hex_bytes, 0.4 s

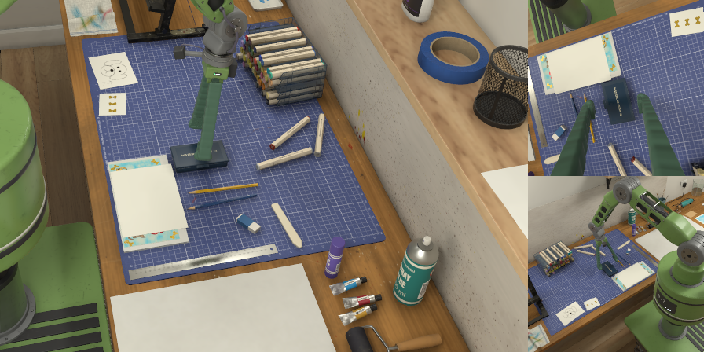R -59 1230 1341, -14 98 -14, -17 11 98, 110. Camera 1306, 6 71 70, 100 -8 0

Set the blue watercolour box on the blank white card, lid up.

7CC8238158117726C137A
